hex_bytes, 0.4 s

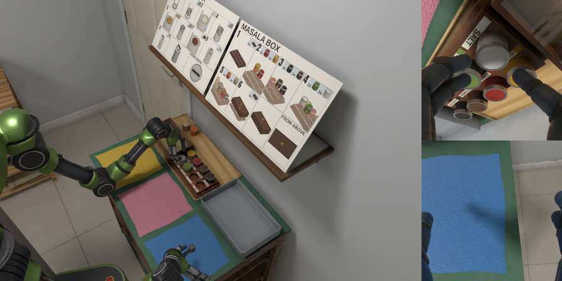R -65 1209 536, 48 82 31, 55 0 -84, 126, tips 0 -75 146, 12 74 147, -12 74 147. L -152 1252 1105, 26 96 -10, 37 0 93, 44, tips 0 31 145, 12 -30 147, -12 -30 146. Base. Camera 1343, 0 72 69, 100 0 0

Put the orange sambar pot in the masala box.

80080080080080080000080080080080080080080080080080C8637F87FA8027E4A4380080F8008007EC801800800800800800800
